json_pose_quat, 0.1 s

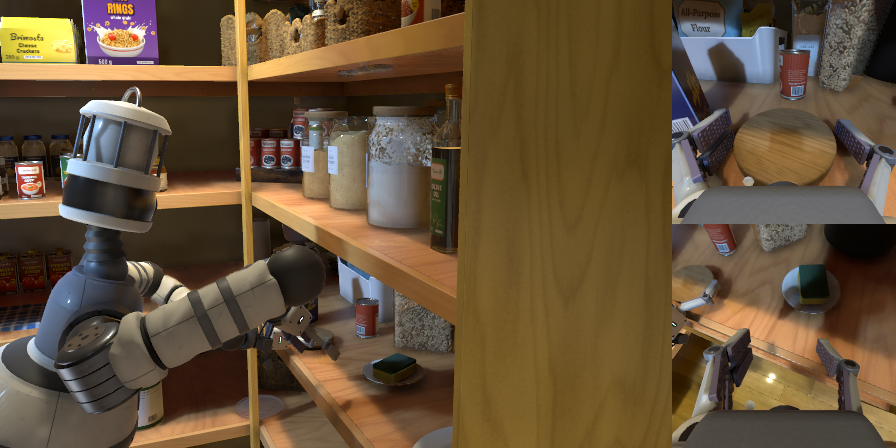R 447 67 891, 62 25 -75, 37 -93 0, 82. L 536 337 815, 97 16 -17, 16 -99 1, 120. Camera 38 -1094 1386, 36 92 -19, 93 -36 -1
{"right": {"position": [0.447, 0.067, 0.891], "rotation": [0.067, -0.917, -0.178, -0.351], "gripper": 0.082}, "left": {"position": [0.536, 0.337, 0.815], "rotation": [0.050, -0.762, -0.063, -0.643], "gripper": 0.120}}

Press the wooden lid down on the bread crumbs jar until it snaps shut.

{"left": {"position": [0.538, 0.336, 0.816], "rotation": [0.055, -0.717, -0.059, -0.692]}}
